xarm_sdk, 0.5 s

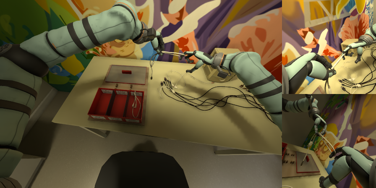R 573 -201 210, 15 60 -78, 66 53 53, 37, tips 9 6 101, 16 75 98, 6 36 61. L 566 -72 281, -10 -46 -88, -88 45 -13, 0, tips 18 -36 104, 18 -48 106, 3 -43 103. Base. Head 2 44. Camera 188 0 532, 55 2 -84, 3 -100 -1
right.set_servo_cartesian([573.3, -200.6, 210.0, 145.7, -18.6, 141.1])
right.set_gripper_position(390)
right.move_thumb(8.6, 5.9, 101.2)
right.move_index(15.7, 74.7, 97.8)
right.move_middle(5.5, 36.4, 61.4)
left.set_servo_cartesian([566.2, -71.7, 281.1, -171.3, -26.8, -120.7])
left.set_gripper_position(0)
left.move_thumb(18.4, -35.7, 103.8)
left.move_index(18.2, -48.4, 105.8)
left.move_middle(3.3, -42.9, 102.5)
base.move(0.0, 0.0, 0.0)
head.move(1.6, 44.0)

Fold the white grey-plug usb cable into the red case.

right.set_servo_cartesian([592.1, -227.0, 159.7, 158.1, -1.7, 138.3])
right.set_gripper_position(244)
right.move_thumb(14.4, 22.6, 90.8)
right.move_index(12.3, 77.2, 100.4)
right.move_middle(5.5, 36.7, 62.8)
left.set_servo_cartesian([517.2, 13.6, 282.1, -170.4, -22.0, -139.3])
left.move_thumb(18.2, -36.9, 103.4)
left.move_index(17.6, -41.8, 103.4)
left.move_middle(3.3, -42.4, 102.3)
base.move(0.0, 0.1, 0.0)
head.move(1.5, 43.9)
